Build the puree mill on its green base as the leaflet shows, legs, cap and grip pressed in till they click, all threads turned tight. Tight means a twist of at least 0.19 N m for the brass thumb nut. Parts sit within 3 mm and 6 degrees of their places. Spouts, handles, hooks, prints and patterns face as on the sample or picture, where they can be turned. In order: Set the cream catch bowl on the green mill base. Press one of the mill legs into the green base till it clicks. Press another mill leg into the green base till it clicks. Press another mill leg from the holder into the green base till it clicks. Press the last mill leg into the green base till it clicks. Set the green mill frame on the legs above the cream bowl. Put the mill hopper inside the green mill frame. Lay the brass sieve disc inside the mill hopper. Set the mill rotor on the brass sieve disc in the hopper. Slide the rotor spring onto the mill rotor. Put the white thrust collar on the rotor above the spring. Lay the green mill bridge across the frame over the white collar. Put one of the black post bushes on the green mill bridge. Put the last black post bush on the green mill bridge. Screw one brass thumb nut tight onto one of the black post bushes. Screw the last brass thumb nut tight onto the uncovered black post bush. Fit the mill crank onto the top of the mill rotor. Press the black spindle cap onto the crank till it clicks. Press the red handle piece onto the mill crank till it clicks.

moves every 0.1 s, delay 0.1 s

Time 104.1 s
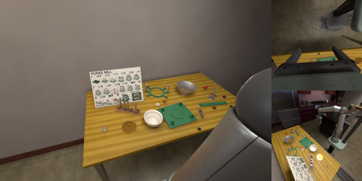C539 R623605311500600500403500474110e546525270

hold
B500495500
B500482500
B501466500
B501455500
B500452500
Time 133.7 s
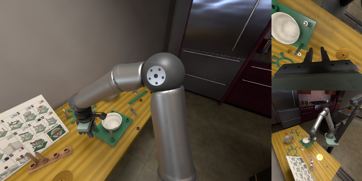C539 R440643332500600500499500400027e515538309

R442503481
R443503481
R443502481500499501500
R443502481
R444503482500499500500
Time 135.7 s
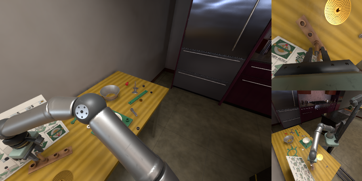C539 R379658312500600500502500400030e465571312

hold
hold
R501500500500500500470
hold
R500500500
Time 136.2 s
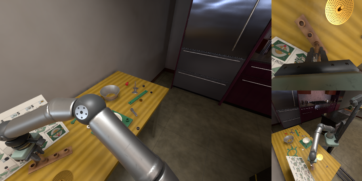C539 R379660312500600500502500400021e464571312

hold
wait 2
R500489500
R500479500
R501473501
R502474503
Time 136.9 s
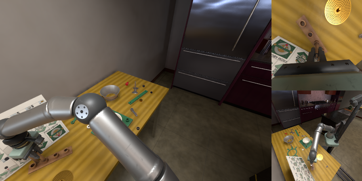C539 R379656312500600500502500400014e465569311

R508480509
R517488517e517490510
R527492528500499500500e525488516
R534493536e531486517
R538494539500499500500
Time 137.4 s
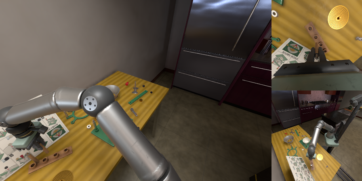C539 R386646320500600500503500400014e474563315

R540494541
R541493542500499500500
R541493542500498499500
R541494542
R540494543500499500500e532495513
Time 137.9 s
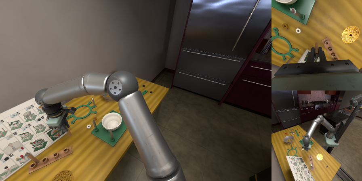C539 R406642340500600500505500400014e492555322

R541494542
R541494542500499500500
R540493542
R540493542500499499500
R540493542500498499500
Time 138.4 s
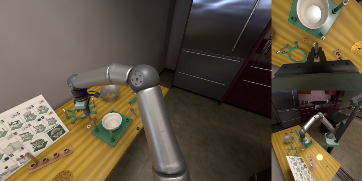C539 R429639364500600500507500400014e509553327

R540494541
R538497539500499500500e522507511
R534502536
R526517528
R518529519
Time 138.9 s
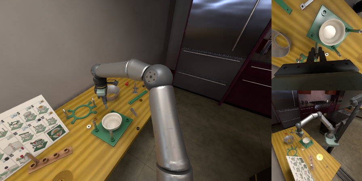C539 R453637388500600499510499400014e521556333

R509530509
R503523502
R500512500
hold
hold
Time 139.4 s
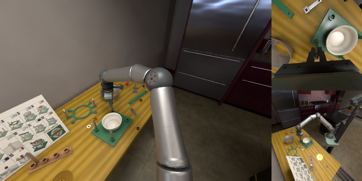C539 R458649393501600500510500400014e522561337

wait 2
R500506499500499500500
R500512499
R500512500
R500510500
R501510500
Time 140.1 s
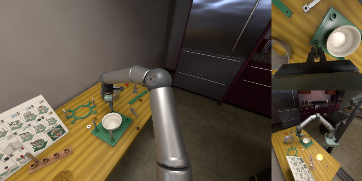C539 R458653393501600500510500401014e522563338

R500511500
R500512500
R500512500
R500515499
R500519499
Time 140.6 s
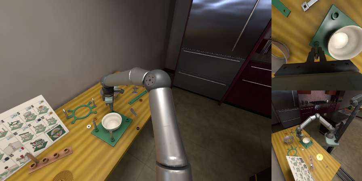C539 R458658394500600500510500401014e521564340

R500520499
hold
R500514499e503507504
R500509499
R500505499
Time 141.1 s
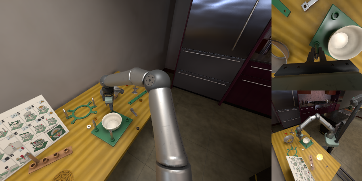C539 R458658394501600500510500401014e521565340

R500501499
hold
R500500499
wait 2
R500500500500500500513
R500498500
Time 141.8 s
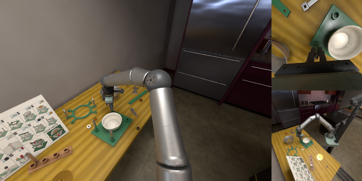C539 R458657393500600500510500401014e522564339

R500489500
R500479500
R500472500
R499471500
R496476496
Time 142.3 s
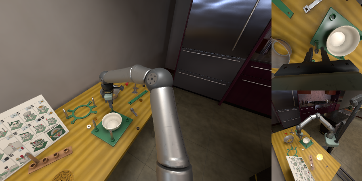C539 R458651393500600500510500401027e523561337

R490482491
R480490481
R470496472
R461499464500501500500
R455499459e477496492
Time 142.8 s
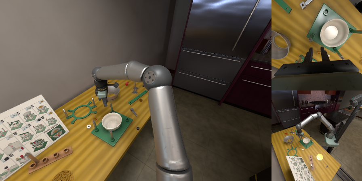C539 R449641385500600500510500401027e518556332

R453498456500501500500e475498492
R453498456500501500503
R453498456500501500500
R453498456
R453498456499501501500
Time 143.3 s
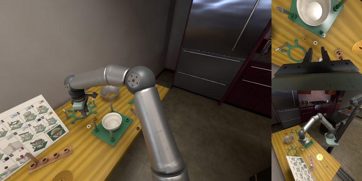C539 R426640364501600501509501400030e503555327

R453498456
R452498456500501500500e465511488
R452498456
R453499456500501500500
R453498456
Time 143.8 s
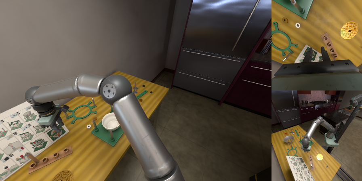C539 R399639339500600500507500400030e483560320

R455498458500501501500
R458500461
R465504467
R474510476
R485515487
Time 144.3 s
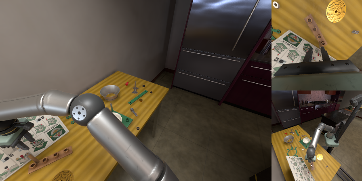C539 R375638317500600500505500400030e463569308

R494518495
R499512499500501500500
R500504500
hold
hold
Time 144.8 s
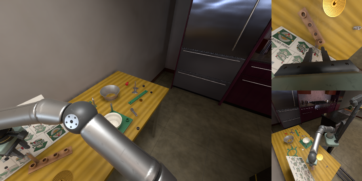C539 R369645311500600500504500400030e458574306

R500509501e500505505
R500519501
R500527501
R499527499
R499522499
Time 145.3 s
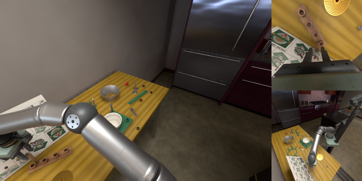C539 R369654312500600500504500400030e458577308

R500516500
R501508500
hold
hold
R499500500500500500470
hold
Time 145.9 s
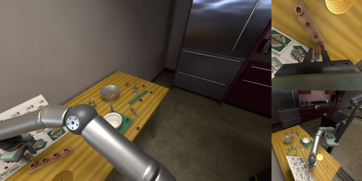C539 R369660311500600500504500400030e457579309

R500500500
hold
hold
hold
hold
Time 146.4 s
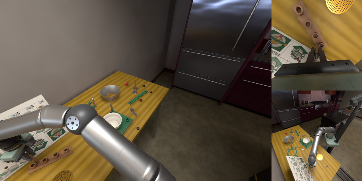C539 R369660311500600500504500400014e457579308

hold
R500489500
R500478500
R501472500
R503473502
R512479507
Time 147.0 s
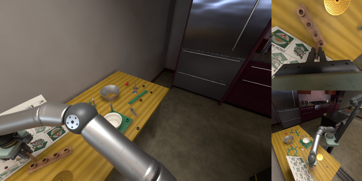C539 R369652311500600500504500400014e458576307

R523486513
R536489520500499500500e532476519
R545489525
R549488528500499500500
R550487528
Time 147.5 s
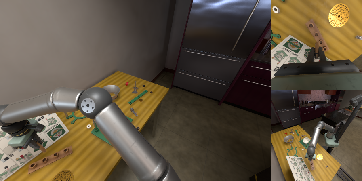C539 R384643320500600501505501400014e472563314

R551488529499499499500
R551488529499499499500
R551488528500499499500e543480505
R551488528500499500500e543482503
R551488529500499500500e541483499
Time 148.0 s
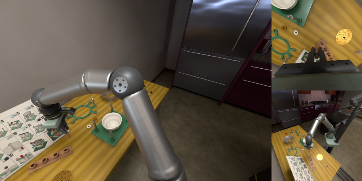C539 R413636336500600500507500400014e497549318

R550488528500499499500
R551488528500499499500
R551488529500498500500
R551488529
R550488528
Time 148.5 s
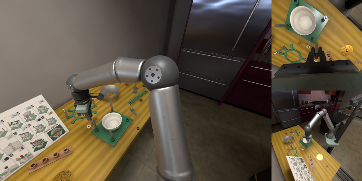C539 R441630351500600500510500400014e519541315

R550488528500499499500e529494493
R551489529
R551493529500499500500
R550500528500499500500
R545517525
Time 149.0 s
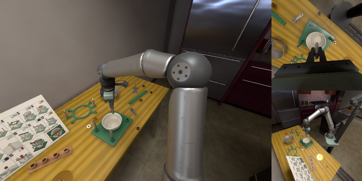C539 R470624367500600500511500401014e535537310

R536534521500499499500
R522544513e512515520
R511547507
R504539502
R500525500
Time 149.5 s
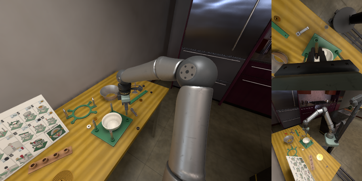C539 R487642376501600500513500401014e542543318

R499512499
hold
R500500500
hold
hold
R500505500
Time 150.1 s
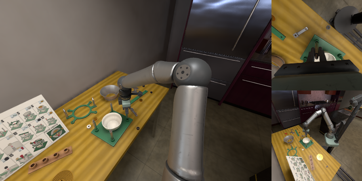C539 R487649376501600500513500401014e542545321

R500511500500500501500
R500512500
R500510500
R499510500
R500511500
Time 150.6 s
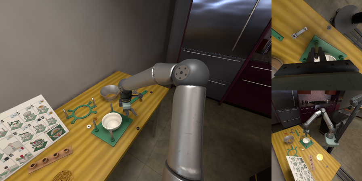C539 R487654377500600500513500401014e542547323

R500512500
R500512500
R500515500
R500519500
R500520499
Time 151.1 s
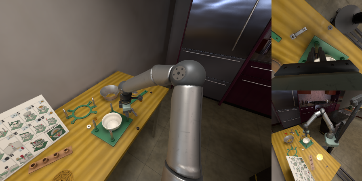C539 R486657377500600500513500401014e541549326

hold
R500515499
R500509500
R500505500
R500501499
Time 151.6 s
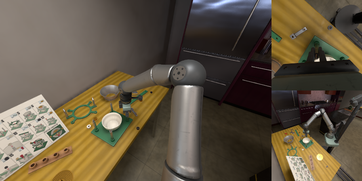C539 R487657377500600500513500401014e541548325

hold
hold
R500500500500500500513
R500498500
R500489500
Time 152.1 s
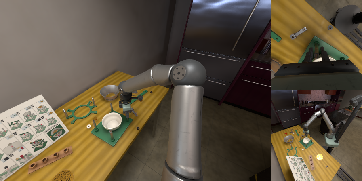C539 R487657376500600500513500401027e541548324

R500478500
R500472500
R499472501e504491489
R495476503500502500500e501494494
R490483506501505501500e496498498
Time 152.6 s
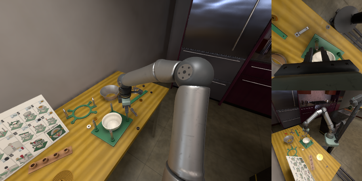C539 R487646377500600501513501401027e542544319

R478491512502510502500
R469497518502515502500
R459500523502518503500
R453499526503521504500
R451499527504522504500
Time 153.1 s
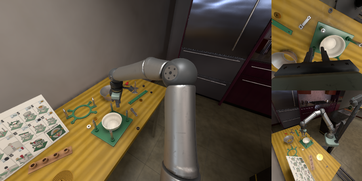C539 R470641386496600505486504401027e534547324

R451499527504523504500
R451499528503523505500
R450498528503522506500
R450499528503522506500
R451499527502522506500
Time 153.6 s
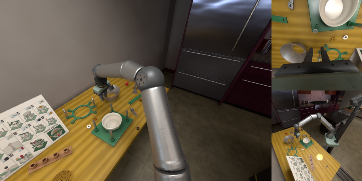C539 R443640402491599513445506416027e513558333

R453499527502521506500
R457500525502519506503
R465507520502516505500
R474516515501512504500
R485521509501507503500
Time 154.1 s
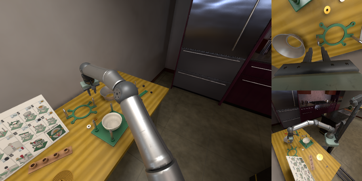C539 R420641414487597519419501441030e491576338

R495521504
R499512501
hold
R500500500
hold
R500502500
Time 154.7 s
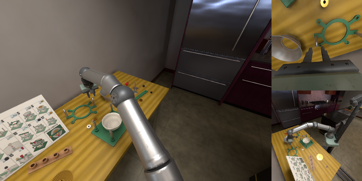C539 R417648416486597520417500444030e487583339

R500512500
R500523500e502508505
R500532500e502512507
R500534501
R501529501
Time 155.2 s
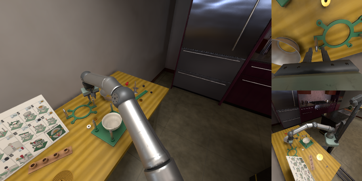C539 R417655416486597520417500444030e488586341

R501521500
R500510500
hold
hold
R500500500500500500470
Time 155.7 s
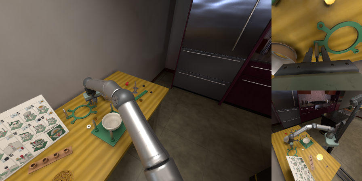C539 R417667416486597520417500444030e488590342

hold
hold
hold
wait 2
R500491500
R500480500
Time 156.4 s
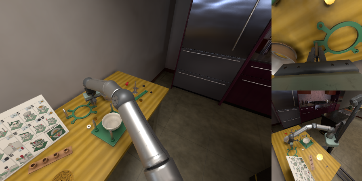C539 R417667416486597520417500444013e488590342

R499467500
R498458499
R500451499
R502449498
R508452495499498503500
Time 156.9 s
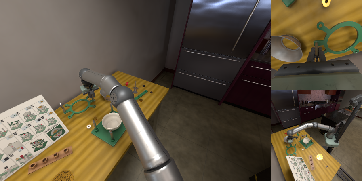C539 R418648416489597521417503444013e487584339

R515458492499496503500
R525466488498495503500
R532476485498494502500e542464495
R538484482499492502500e546464494
R540489480498491503500e546466489
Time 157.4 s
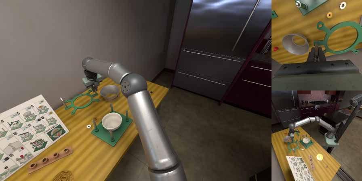C539 R428631411487597520422503437013e500566335

R541491479497491503500
R541492480498491502500
R542493480498491502500
R541493480497491502500
R540492481497492502500
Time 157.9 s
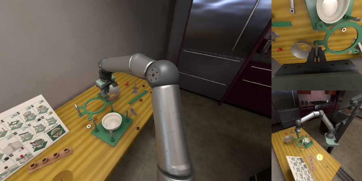C539 R454627399482597517437502422013e522549326

R536492482498493502500
R531494484498494502500
R525497488497495502500
R519504491497496502500
R514511493498497501500e514502502
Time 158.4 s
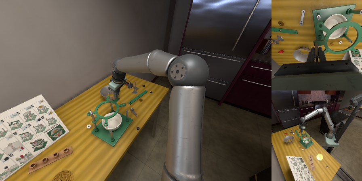C539 R471625391480597515448502414013e536541316

R508513495497499502500e510505506
R503511498e505506508
R500505499496500502500e503505507
Re502503505
hold
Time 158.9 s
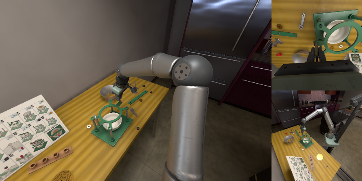C539 R474632390479597514450502413013e539541316

hold
R500503499496500502500
R500507499
R500507499
R500505498497500502500
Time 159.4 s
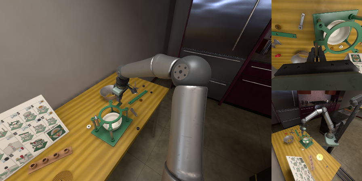C539 R474635390479597513450501413013e539542317

R500505498
R500506499
R500506499
R500505499
hold
